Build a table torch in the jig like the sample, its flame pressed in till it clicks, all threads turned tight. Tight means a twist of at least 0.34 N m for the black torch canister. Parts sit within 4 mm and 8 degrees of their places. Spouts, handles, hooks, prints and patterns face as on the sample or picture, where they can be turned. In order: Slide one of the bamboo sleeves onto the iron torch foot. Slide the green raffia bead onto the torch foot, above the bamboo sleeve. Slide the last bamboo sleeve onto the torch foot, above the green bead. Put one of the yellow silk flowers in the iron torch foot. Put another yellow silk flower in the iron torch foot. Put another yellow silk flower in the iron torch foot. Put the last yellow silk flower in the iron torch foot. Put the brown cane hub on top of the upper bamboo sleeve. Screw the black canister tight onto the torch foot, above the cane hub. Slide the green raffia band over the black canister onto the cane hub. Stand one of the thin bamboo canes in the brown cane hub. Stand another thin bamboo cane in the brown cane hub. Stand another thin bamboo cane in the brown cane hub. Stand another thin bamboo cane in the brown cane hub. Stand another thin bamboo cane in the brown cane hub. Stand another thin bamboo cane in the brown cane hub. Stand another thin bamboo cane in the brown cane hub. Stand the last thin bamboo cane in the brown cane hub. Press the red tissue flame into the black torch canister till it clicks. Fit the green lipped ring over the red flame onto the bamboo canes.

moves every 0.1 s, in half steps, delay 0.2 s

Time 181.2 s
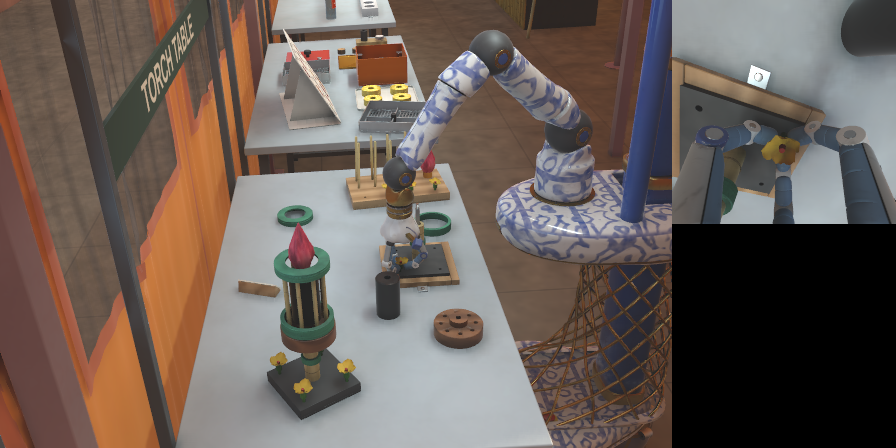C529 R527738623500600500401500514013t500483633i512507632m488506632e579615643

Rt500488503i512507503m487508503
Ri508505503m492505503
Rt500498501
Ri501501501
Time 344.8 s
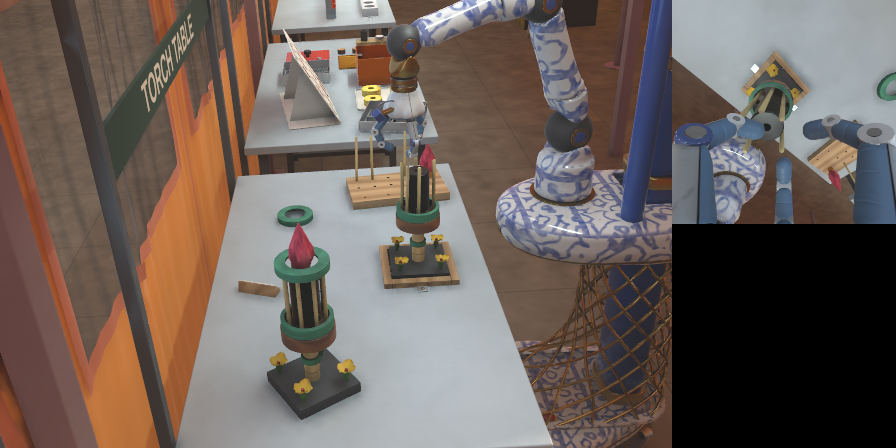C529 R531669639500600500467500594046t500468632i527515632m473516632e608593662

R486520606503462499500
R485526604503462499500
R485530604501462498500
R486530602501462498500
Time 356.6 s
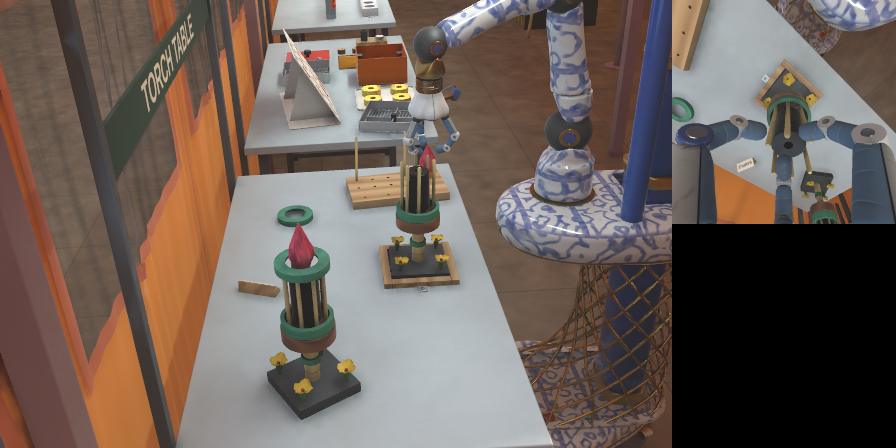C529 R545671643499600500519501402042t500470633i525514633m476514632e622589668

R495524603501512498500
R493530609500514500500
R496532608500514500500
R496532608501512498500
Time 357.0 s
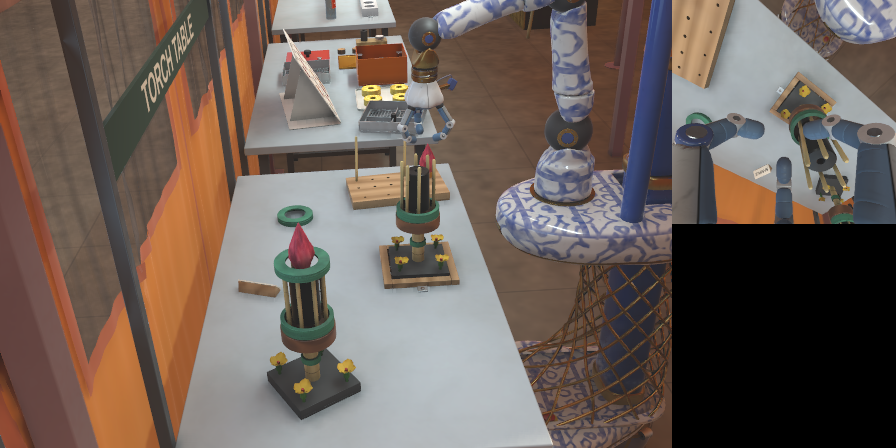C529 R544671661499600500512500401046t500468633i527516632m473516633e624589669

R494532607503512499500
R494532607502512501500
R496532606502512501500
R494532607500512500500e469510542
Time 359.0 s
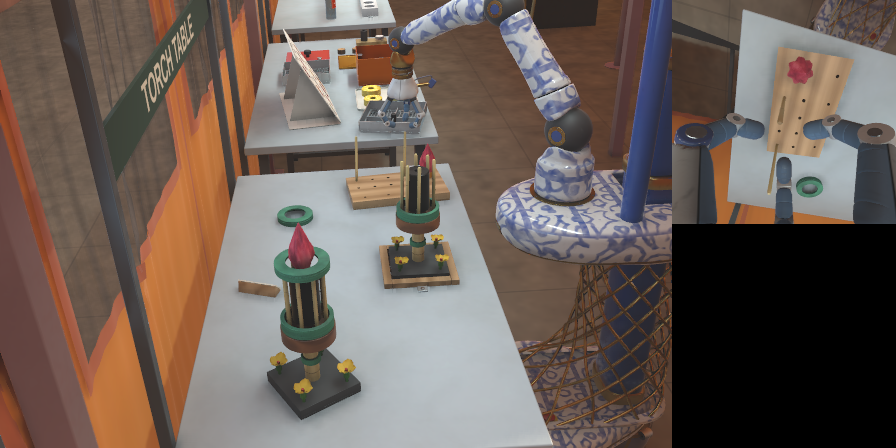C529 R539699753500600500475500403047t500468633i527516632m473516633e598605706

hold
R503508502t500504500i496498500m504497500
R506518506
R506532506i496498500m504497500
R504540505t500505500i496497500m505498500
R502536504t500505500i496497500m505498500
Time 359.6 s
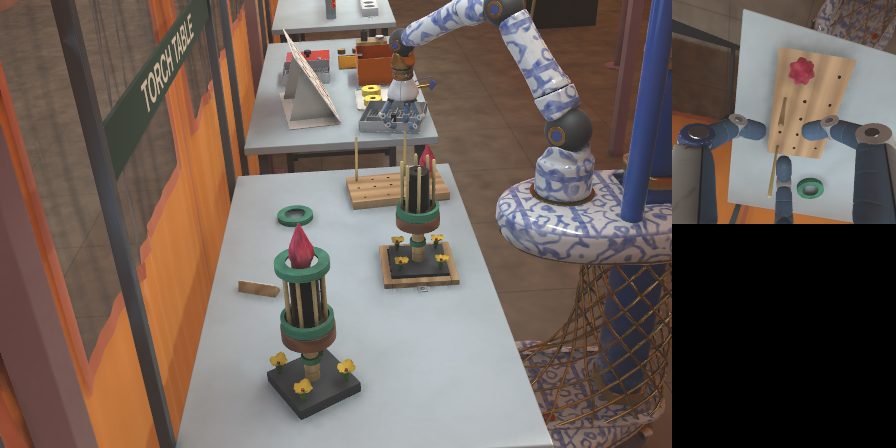C529 R539701754500600500475501403041t500471633i525514632m475514633e598606706

R501526503499500502500i496498500m505498500
R500514500t500503500i496498500m504497500
Rt500503500i496498500m504497500
Rt500503500i496498500m504497500
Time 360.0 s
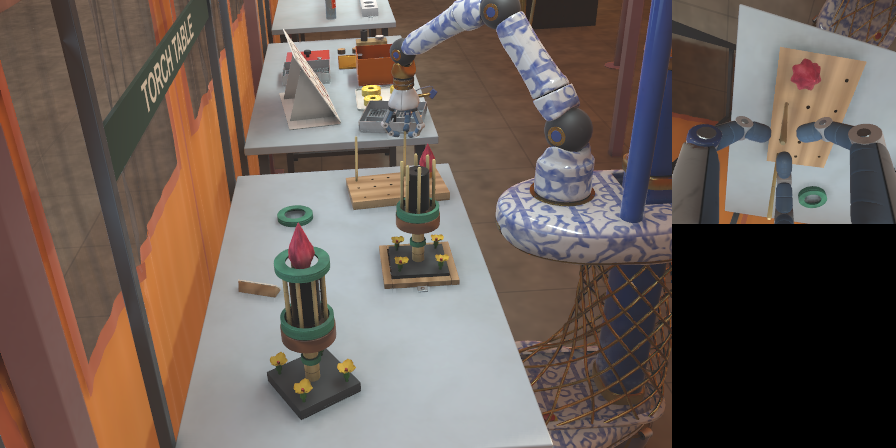C529 R540708754500600500475500403030t500476633i520511632m481511633e596608708

Rt500504500i496498500m505498500
Rt500504500i496498500m505498500
Rt500504500i496497500m505497500
Rt500504500i496497500m504497500
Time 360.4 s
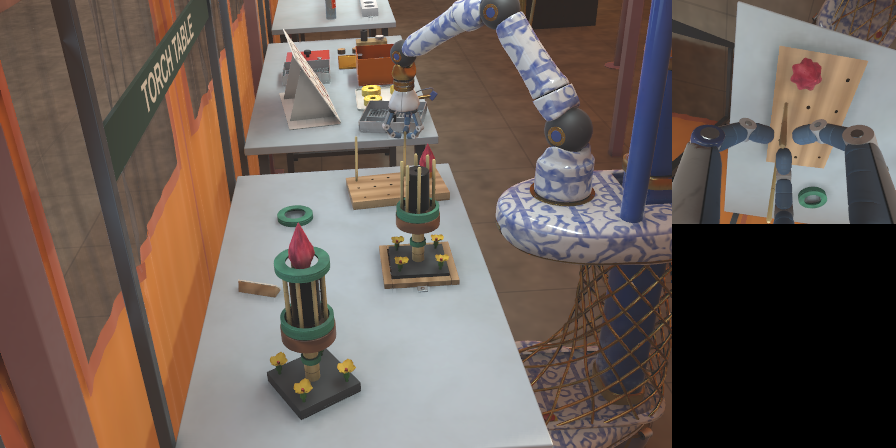C529 R540709754500600500475500403020t500480633i516509633m485508633e596608709

Rt500505500i496497500m505497500
Rt500505500i496498500m505497500
Rt500505500i495498500m505497500
Rt500503500i495498500m502499500
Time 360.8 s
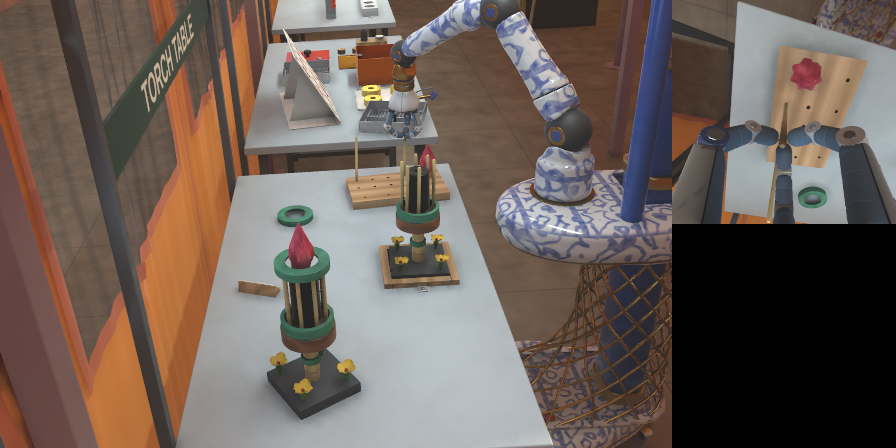C529 R540709754500600500475500403009t500485633i511506633m491505633e596608709

R501498498t500501498i498499498m503498497
R497494493t500503496i495497495m506497494
R494486491t500505495i493496493m508495492
R494468491t500505497i494496495m507496495
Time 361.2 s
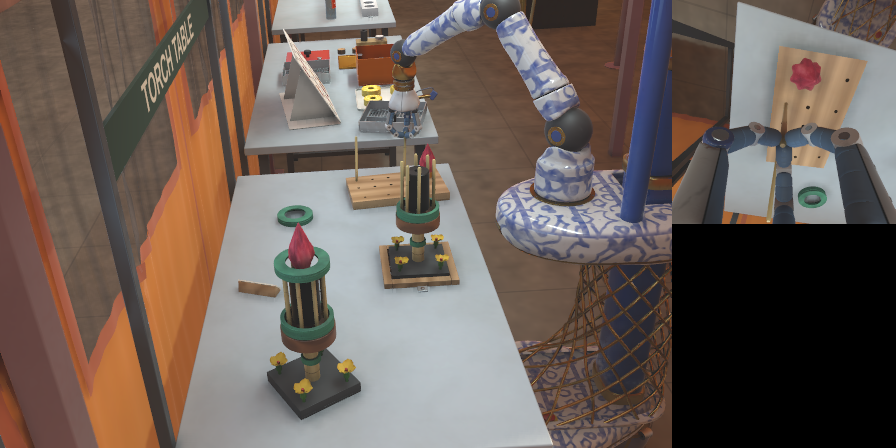C529 R540709754500600500475500403004t500488633i509505633m493504633e597608708

R496452491
R501440479500504500500
R504434463500510500500
R508444434500516500500
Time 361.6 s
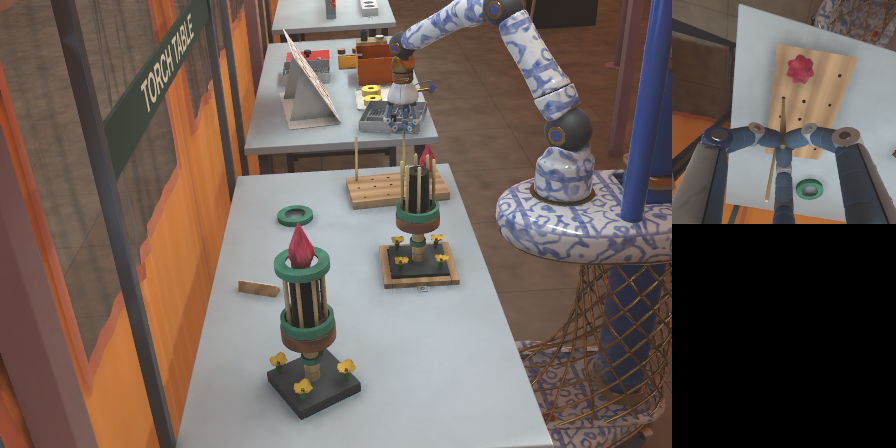C529 R539701752500600500475500403002t500488632i508505632m494503632e598606706

R512460409500522500500
R517468397498526499500
R521470395498526499500
R525470395498526499500
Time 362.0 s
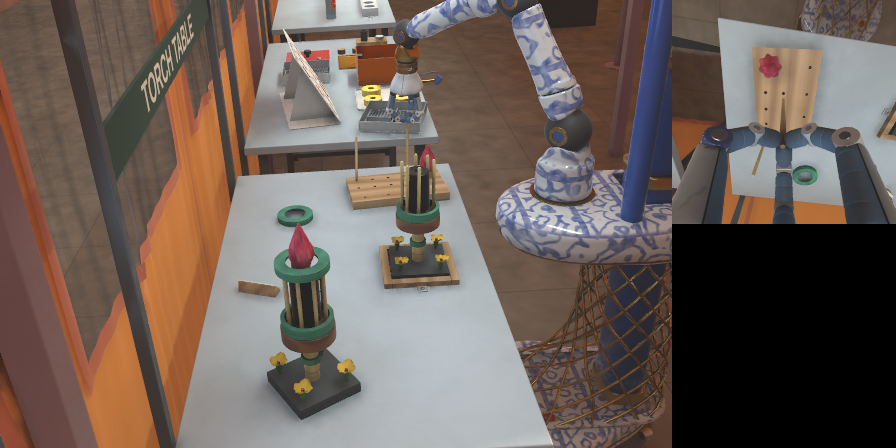C529 R541690737499600501463500407002t500488632i508505632m494503632e604598696

R529470396498526499500
R531470397498526499500
R535470399498524499500
R537470398498524499500
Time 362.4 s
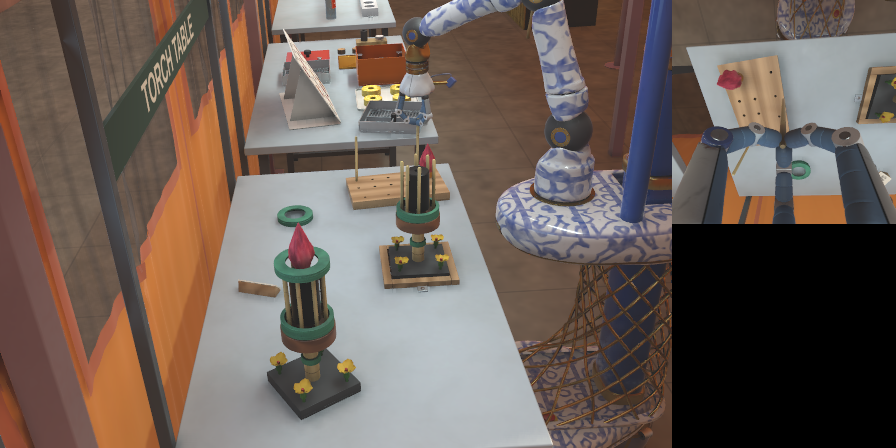C529 R547684715500600501446500416002t500488632i508505632m494503632e614592683

R540470398497526501500
R542470399497526501500
R542470402498524499500
R541470400498524499500
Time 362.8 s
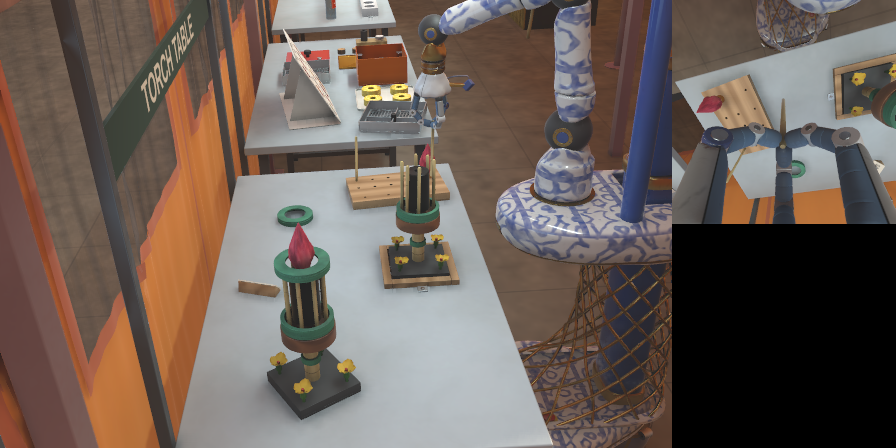C529 R555678694499600500431500427002t500488632i508505632m494503632e627589672

R539470399498526499500
R536470397498526499500
R528470398498526499500e544508471
R521470395497526501500
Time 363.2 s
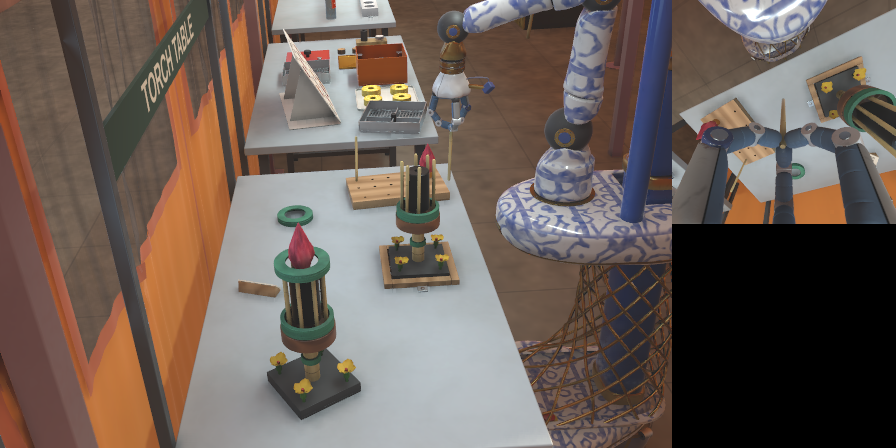C529 R564671673499600501419500441002t500488632i508505632m494503632e641589663

R509470395497526501500
R493470394498524499500
R477470394498524499500
R460472397497524501500
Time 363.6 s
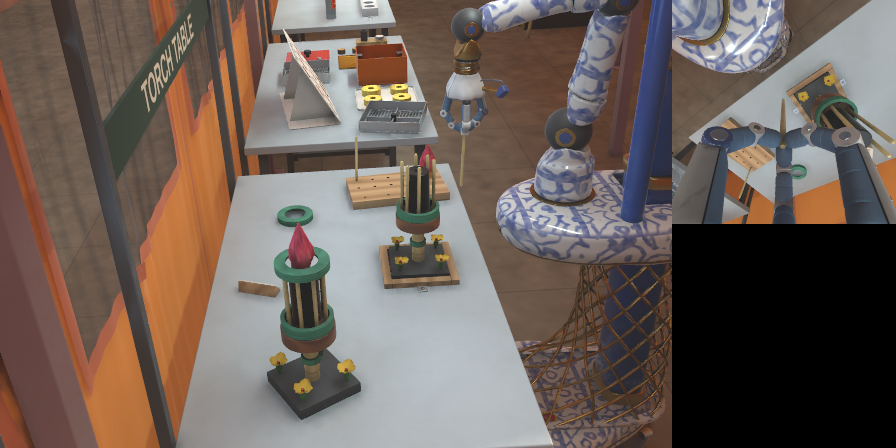C529 R567665652499600501410500457002t500488632i508505632m494503632e649591659

R449474404496522502500
R441476416496520502500
R438482429497516501500
R440494460497512501500
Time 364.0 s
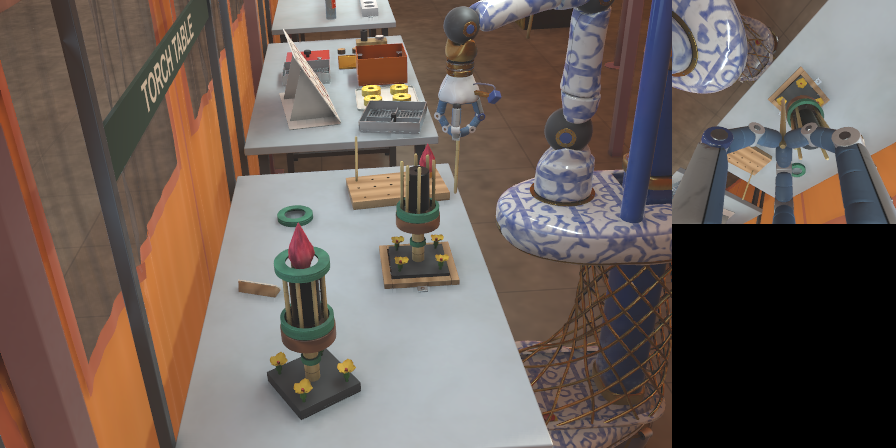C529 R559659631500600501404500472002t500488632i508505632m494503632e637589662

R445506494497508501500
R461508513
R476508516
R489504510i494495495m506496496
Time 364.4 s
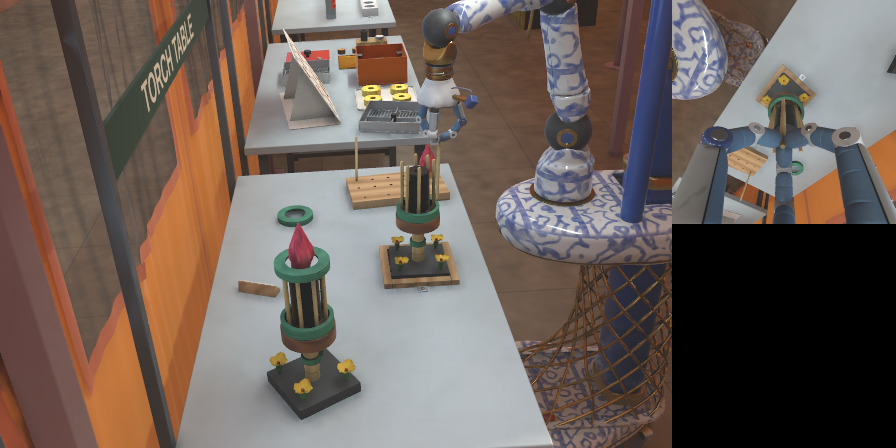C529 R548658625501600501402501480002t500488632i508505632m494503632e618590668

R497502505499500502500
hold
hold
R499506502
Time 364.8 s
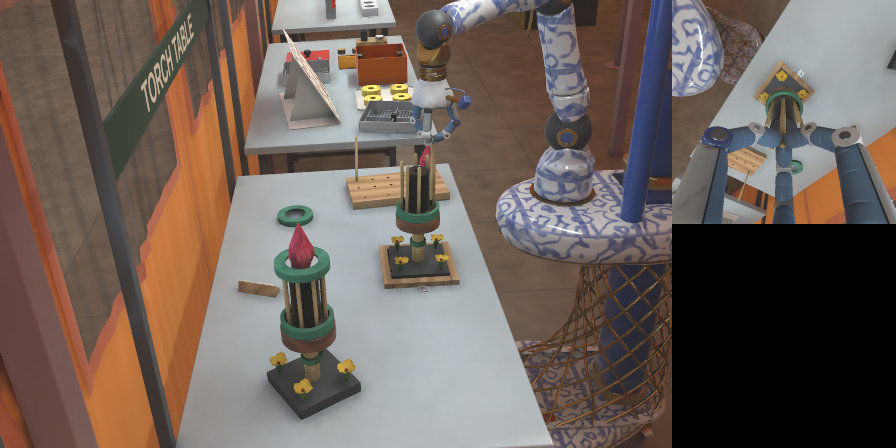C529 R546659627500600500402500480002t500488632i509504632m494503632e616591669

R496516502
R494528506
R494534506498500499500
R498532503
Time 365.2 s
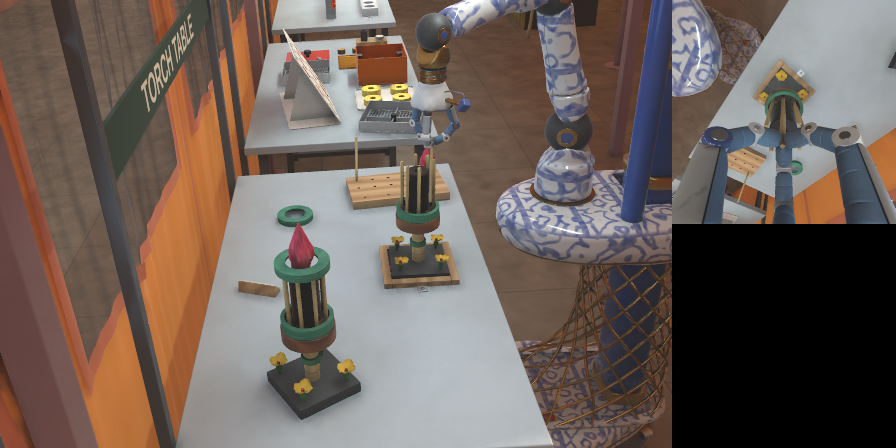C529 R546662627500600500402500480002t500488632i509504632m494503632e616591669

R500528500
R501524498
R501522498
R501520498
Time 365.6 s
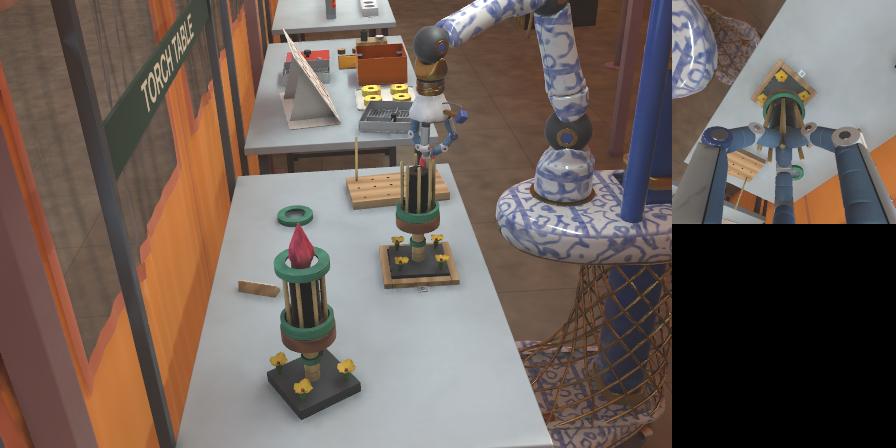C529 R545668628500600499402500480002t500488632i509504632m494503632e614591669

R500518500
R500516500
R500514500
hold
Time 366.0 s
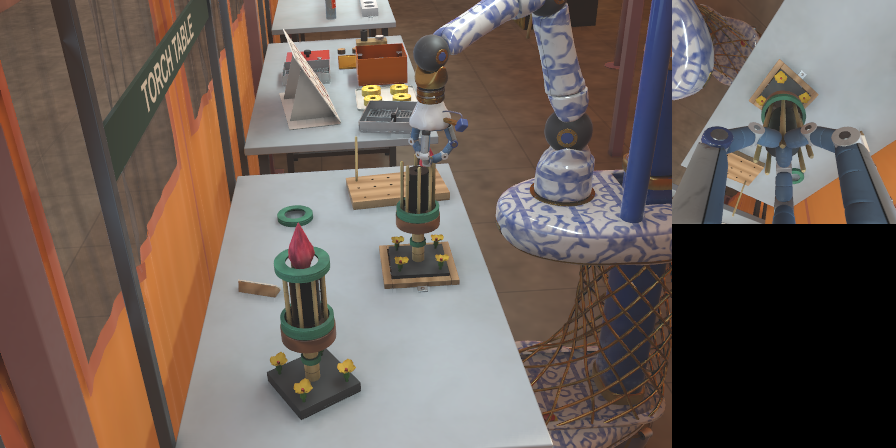C529 R545673628500600499402500480002t500488632i509504632m494503632e613591670

hold
hold
R501506506t500507496i491494492m508494492
R504512509t500508495i489493491m510493491
R502520508
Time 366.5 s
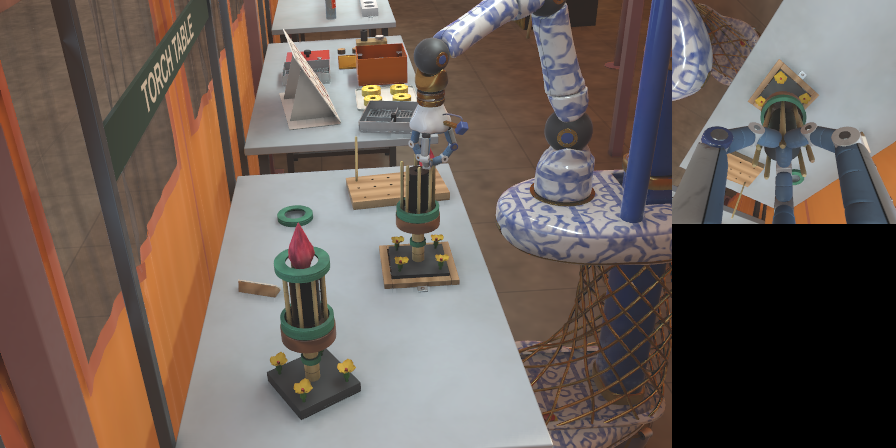C529 R545674628500600499402500480002t500488632i509504632m494503632e613591670

R500524504m510493491
R499524502
R500518500
hold
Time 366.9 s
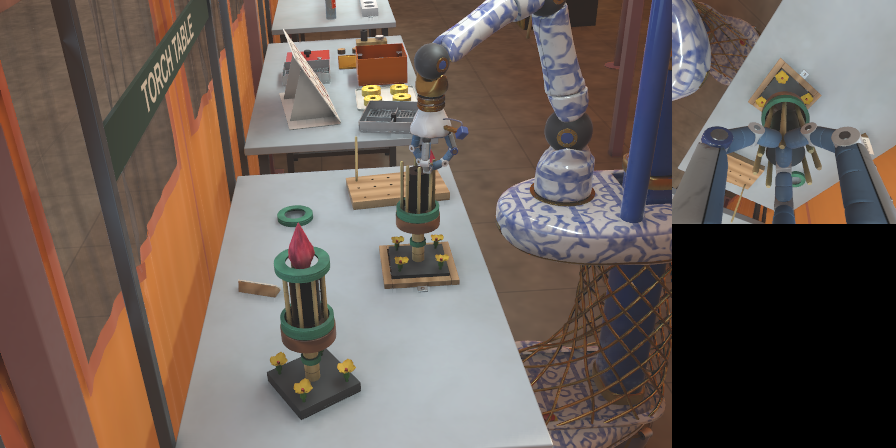C529 R546677629500600499402500480002t500488632i509504632m494503632e613591670

R500506500
R499502502
R501500503
hold
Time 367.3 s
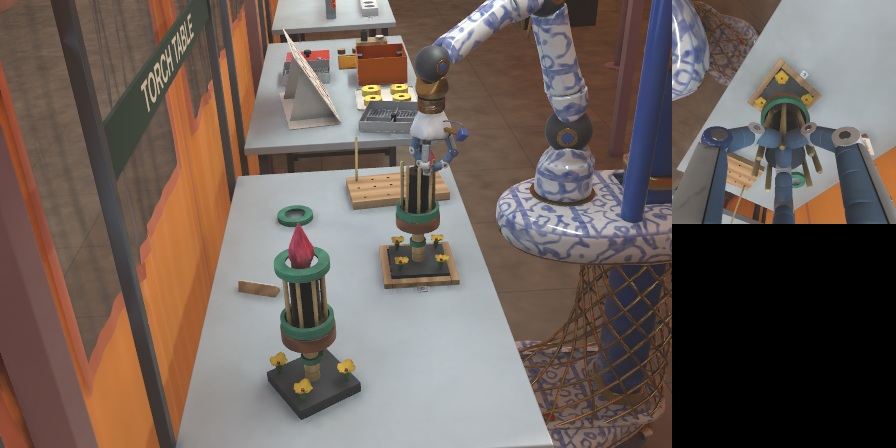C529 R546678629500600499402500480002t500488632i509504631m494503632e612591670

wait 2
R500500500t500504498i494496496m505496496
R500498500t500501500i499500500m501500500
Rt500499500i501500500m499500500
R500498500t500498500i502501500m498501500
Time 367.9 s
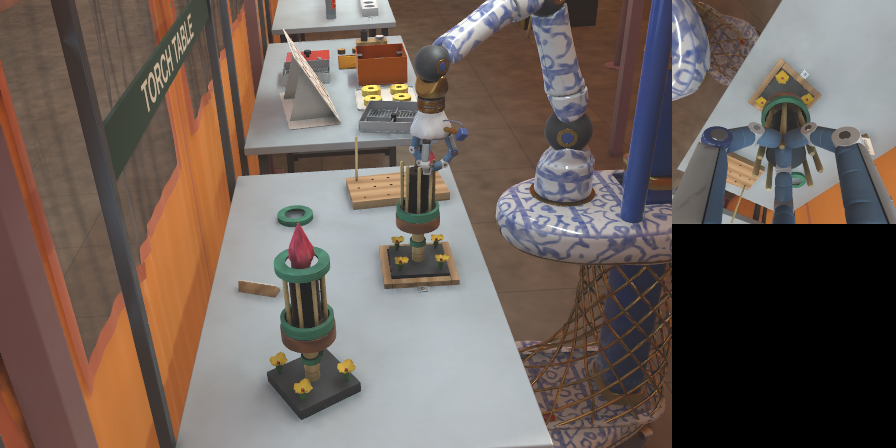C529 R546678629500600499402500480002t500488632i509504632m494503632e613591670

R500498500t500497499m498501499
R500496500t500497500i502501500m498501500
R500488500t500492500i507505500m490506500
R499478502t500487502i512507500m486509500
R497464508500496500500t500484502i515509500m483510500
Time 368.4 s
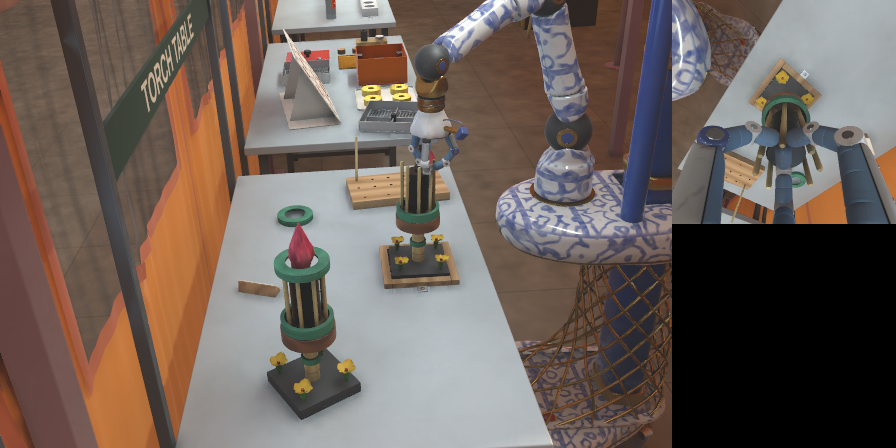C529 R546677629500600499402500480008t500485632i511505632m492504632e613591670

R494456517500494500500t500490501
R488468538500488500500
R480484558501480498500
R472494579501474498500t500500499
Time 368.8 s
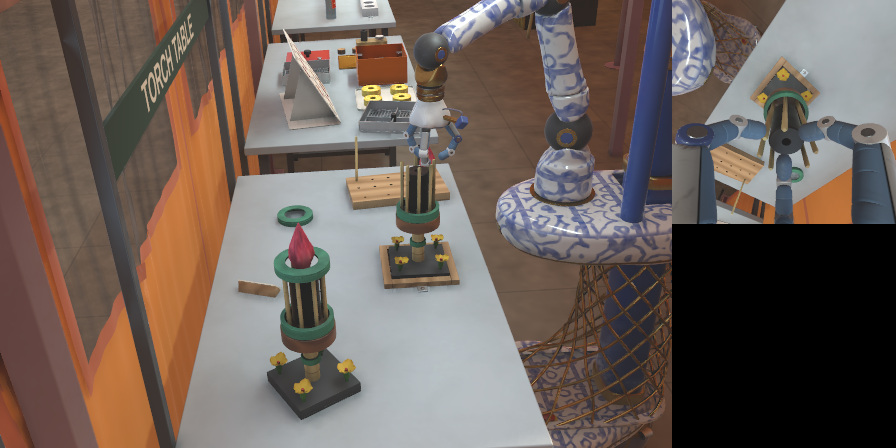C529 R545671630500600499402500478042t500469634i525514632m476514632e615591669

R468500593503470499500
R466506599502466501500
R466514599500466500500e482506533
R465522598501466498500
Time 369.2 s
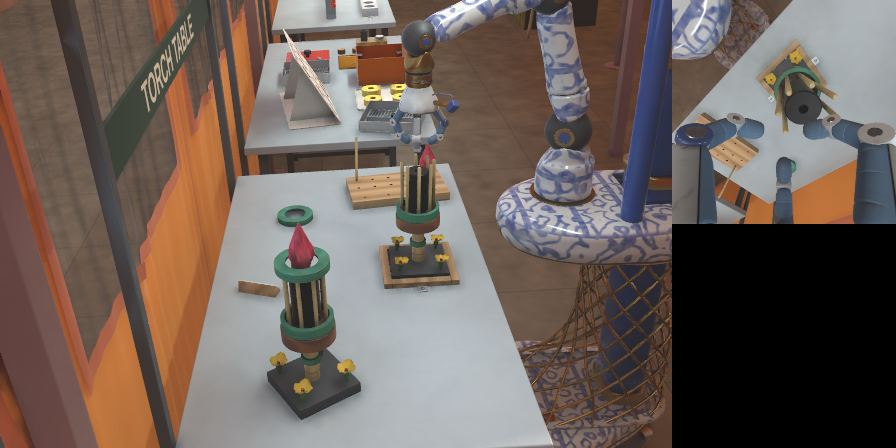C529 R539669646500600499408500461046t500468633i527515632m473515632e615591672

R465528598503466499500
R466530597502466501500
R468530598502468501500
R466530599502468501500
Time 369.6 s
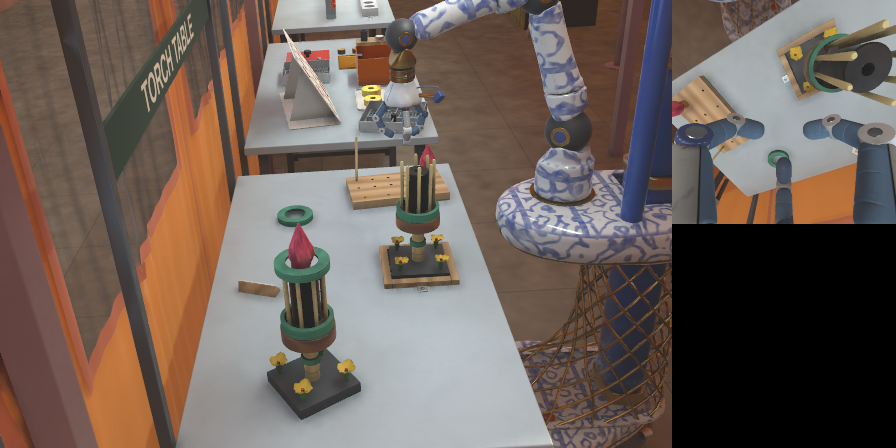C529 R532673666501600499420500439046t500468633i527515632m473515632e611592679

R466530597503466499500
R467532595503466499500
R466532597500468500500
R466530597500468500500e467536560
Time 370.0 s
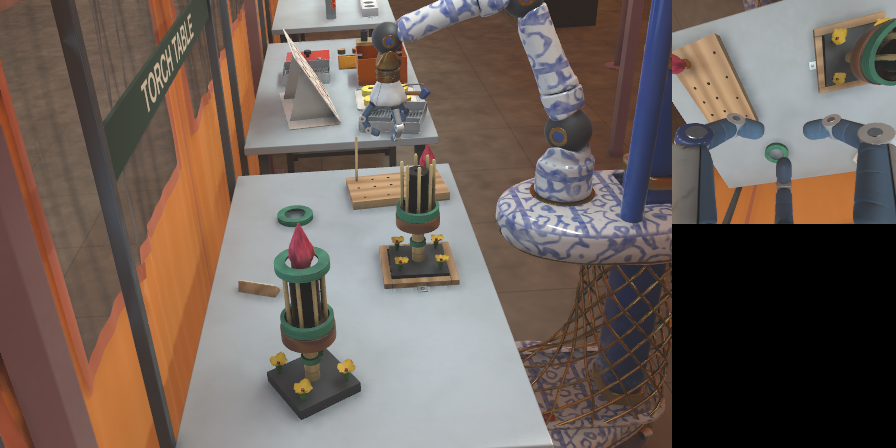C529 R525679687500600499437500422046t500468633i527515632m473515632e604596689

R468530598502468501500e469540561
R466530597502468501500
R466530597502466501500
R466530597502466501500
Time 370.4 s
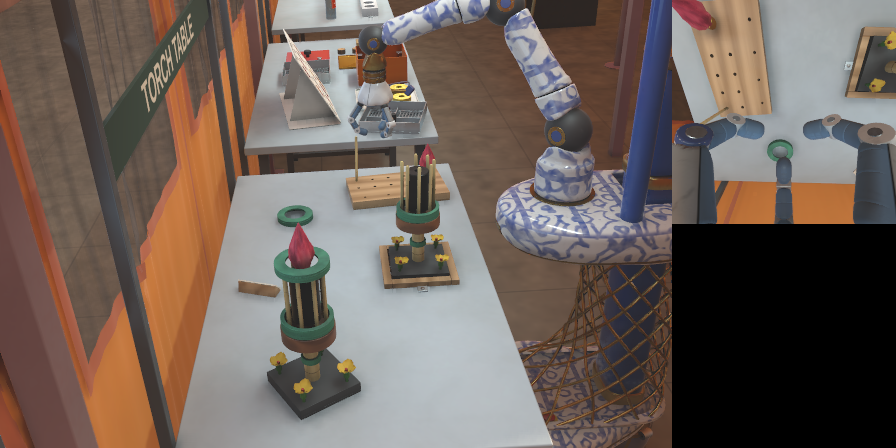C529 R517686707501600499458499409046t500468633i527515632m473516632e596604701

R466530597502468501500
R467530595502468501500
R466528592502470501500
R472524579502474501500
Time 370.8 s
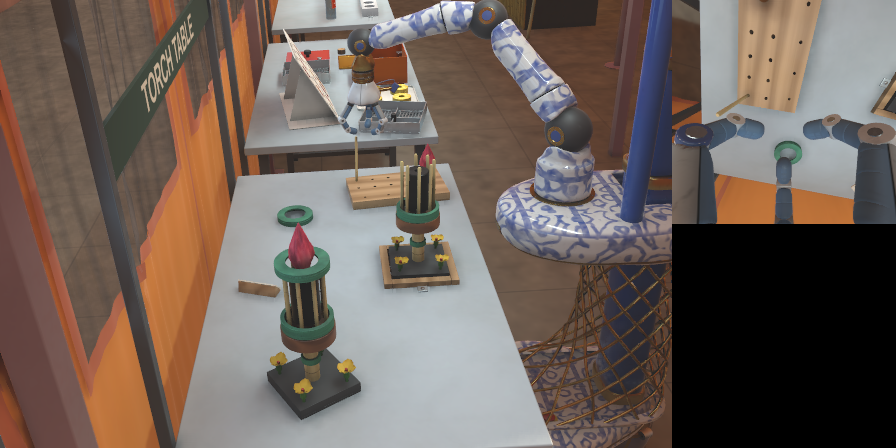C529 R510692728500600499481499402046t500468633i527515632m473515632e589616712

R477520563502478501500
R484512542502484501500
R489508526502490501500
hold
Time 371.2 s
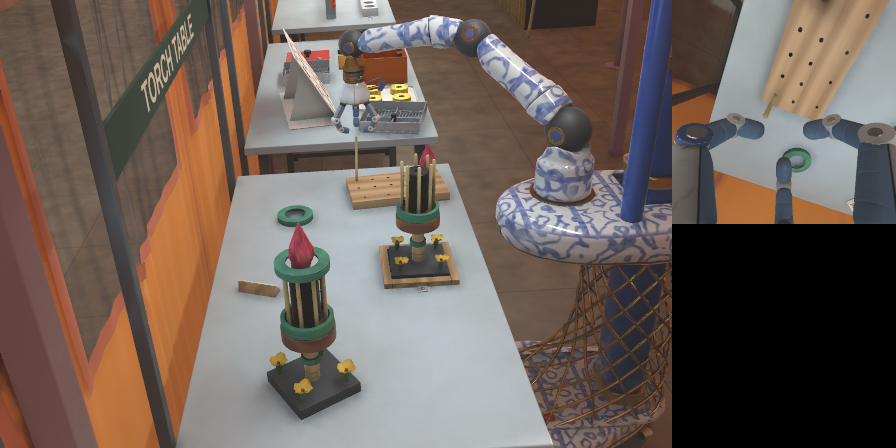C529 R504698745500600499501499400046t500468633i527515632m473515632e581629719

R498500503
hold
hold
R504508505t500502500i498499500m502499500
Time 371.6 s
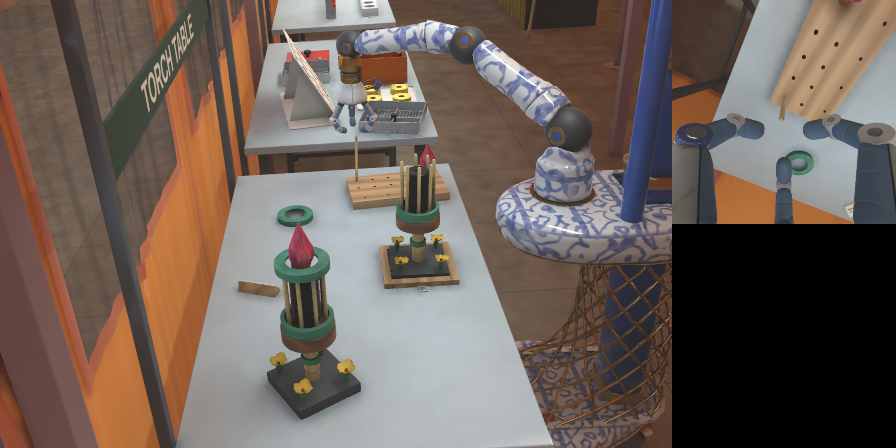C529 R502699748500600500505500400046t500468633i527515632m473515632e579632720

R508518510t500504500i496498500m504498500
R508532510
R505538508t500504500i496498501m504498501
R504536505t500506500i496498500m504498500
R503528502i496498500m504498500
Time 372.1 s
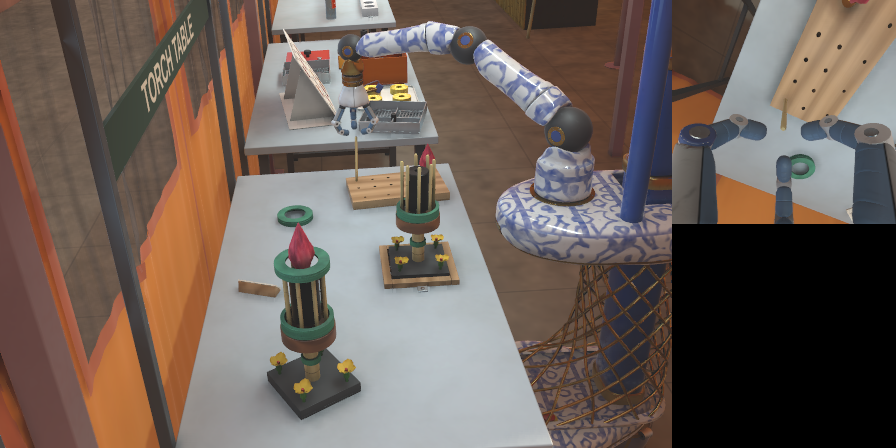C529 R504703750500600500505500400040t500472633i524514632m476514632e580632721

R500514500t500504500i495498500m504497500
R500504500t500503500i496498500m504497500
Rt500503500i496497500m504497500
Rt500503500i496497500m504498500
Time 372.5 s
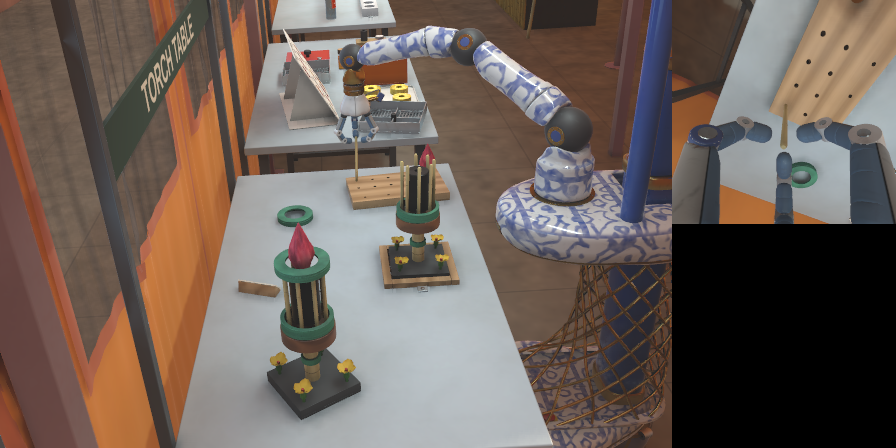C529 R504709750500600500505500400030t500477633i520512633m480512632e580634722

Rt500504500i496497500m504498500
Rt500504500i496498500m504498500
Rt500504500i495498500m504498500
Rt500504500i495498500m504498500
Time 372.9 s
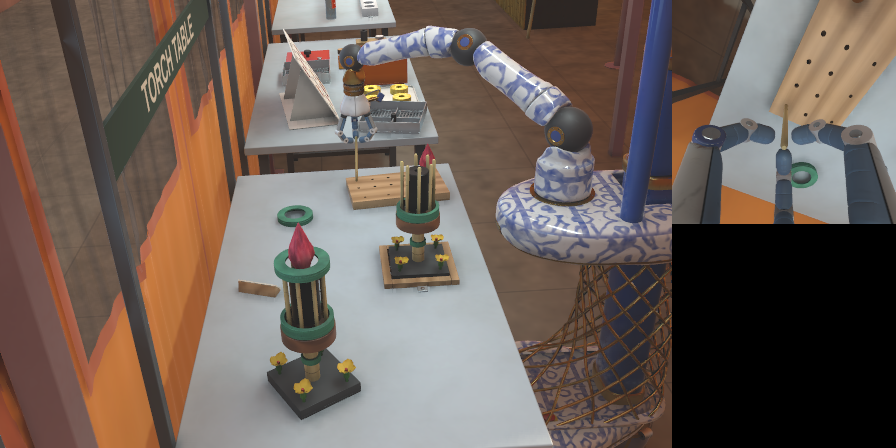C529 R504709750500600500505500400020t500481633i515508633m485509633e580634722

Rt500505500i496497500m504498500
Rt500505500i496497500m504497500
Rt500505500i496497500m504497500
R498498499t500500499i498499500m502499500
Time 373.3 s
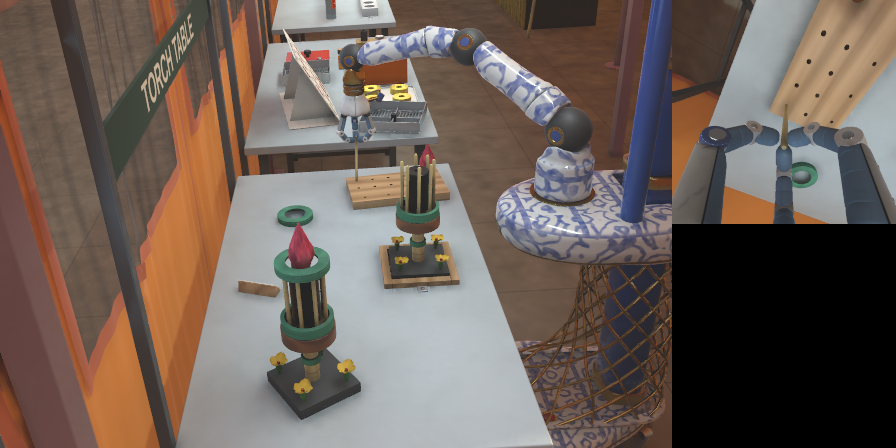C529 R504709750500600500505500400009t500486633i510506633m489506633e580634722

R496494495t500502498i497499497m503499497
R495486490t500504497i494497495m506497495
R495470490t500506496i493496494m507496494
R497454489
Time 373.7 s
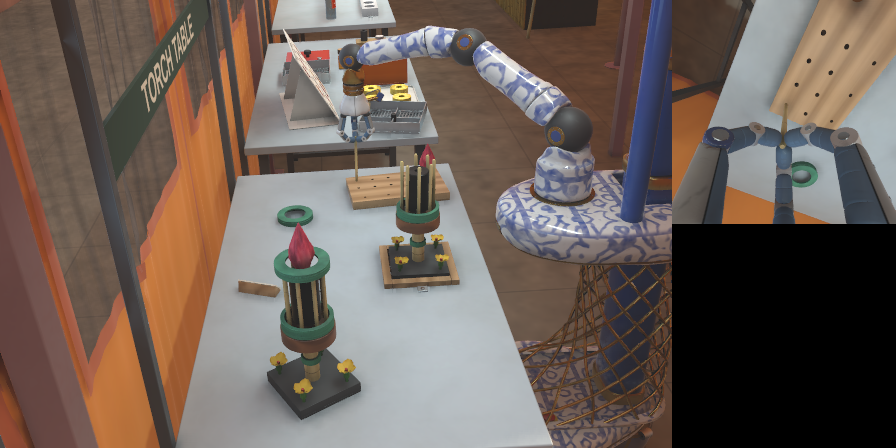C529 R504708750500600500505500400005t500488633i508504633m491505633e580634722

R502440482501494498500
R508432468501484498500
R514442440500472500500e530452486
R521454417500460500500
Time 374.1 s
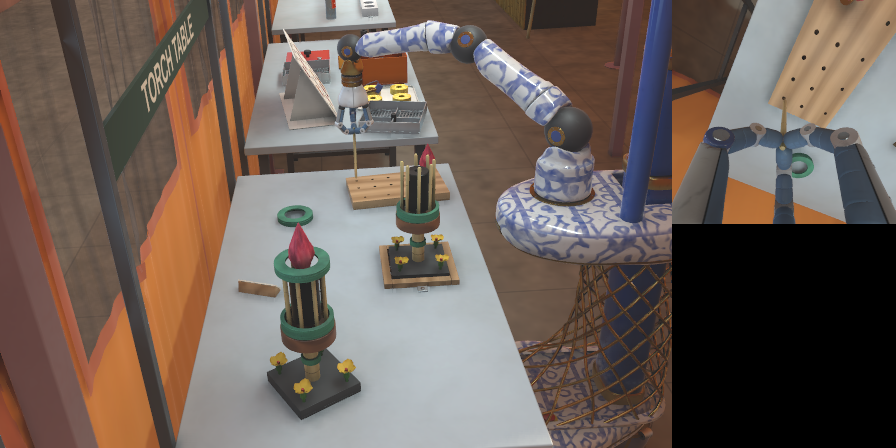C529 R503699747500600500506500400003t500490632i507504632m492505632e580630720

R525460403498454499500
R526462398499452497500
R525464400499452497500
R526464398498452499500
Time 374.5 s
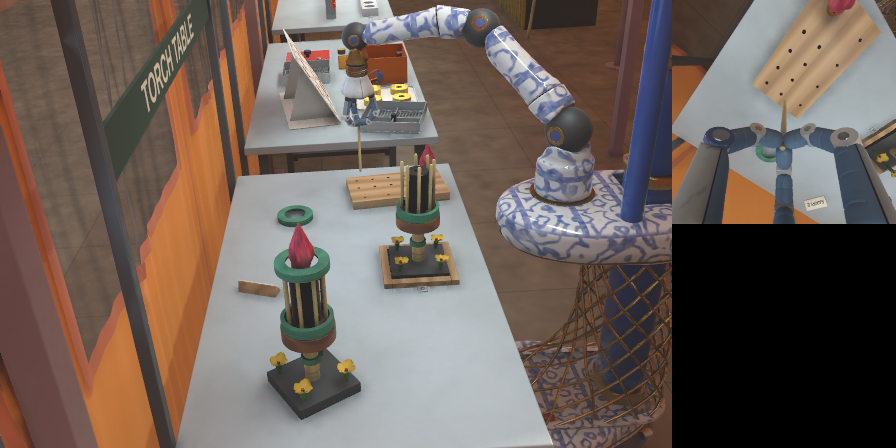C529 R507689731499600501532501405003t500490632i507504632m492505632e588619715

R526462398498450499500
R526462398498452499500
R526462398498452499500e523472474
R525464400499452497500
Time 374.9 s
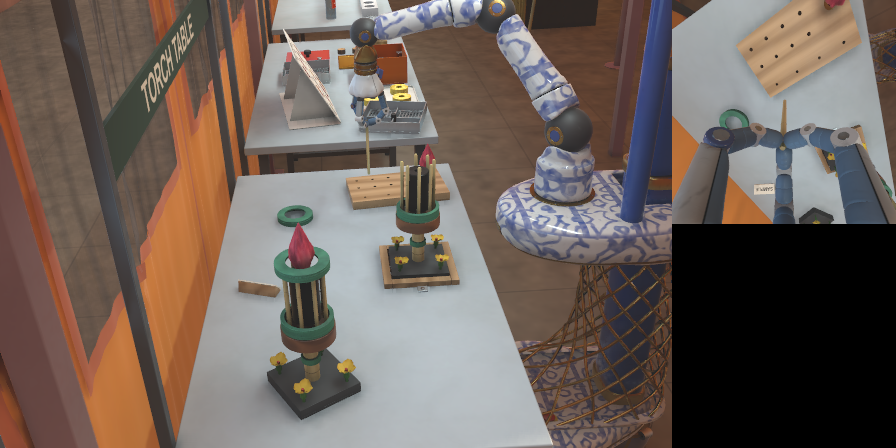C529 R513681711499600501563501422003t500490632i507504632m492505632e594609708

R525464400499452497500
R526462398498452499500
R526462401498452499500
R526462401498452499500
